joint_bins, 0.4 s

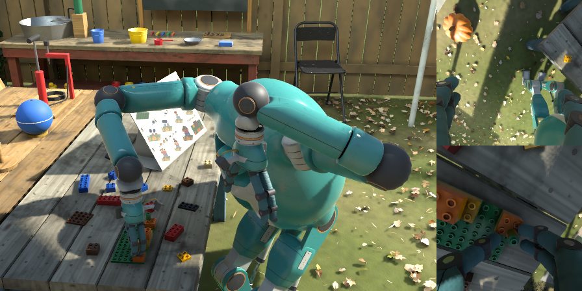R joints 116 41 -94 98 91 -65 2, 487 7 47, 5 11 -99, 16 98 12, 23, tips 0 -20 145, 12 20 146, -12 22 146. L joints 92 104 -30 120 -58 111 -39, 355 339 325, 0 0 -100, 0 -100 0, 126, tips 0 75 145, 12 -74 147, -12 -74 147. Torso joints 389. Base. Camera 915 1045 887, -51 -75 -43, -83 56 0

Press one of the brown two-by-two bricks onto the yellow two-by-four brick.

131 129 128 129 131 128 128 101 128 121 128 128 134 128 128 134 128 128 128 128 128 128 128 128 255 128 128 128 128 128 128 128 128 128 128 128 128 128
